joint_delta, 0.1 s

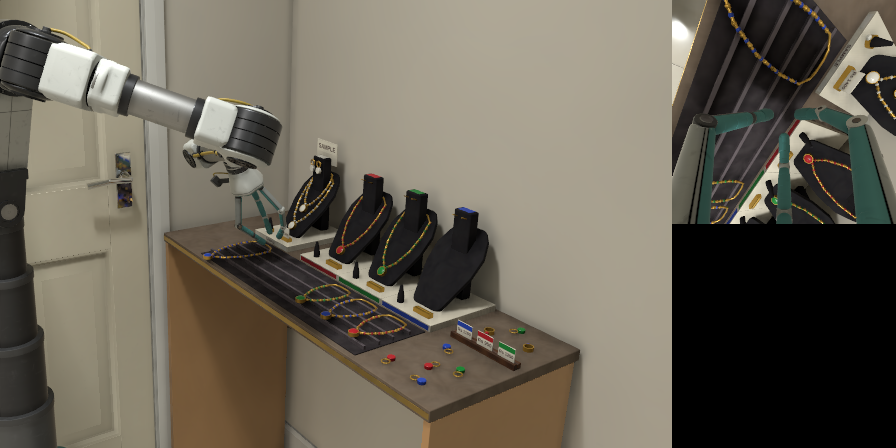R joints 69 44 -100 114 38 -73 89, 599 -147 76, 43 -4 -90, 90 -9 43, 32, tips 0 -22 199, 19 11 199, -19 12 199. Torso joints 495. Base. Camera -541 -1544 722, 66 68 -32, 72 -69 4

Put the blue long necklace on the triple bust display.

R523441532507671431499500i500500500m499500500 B500500500
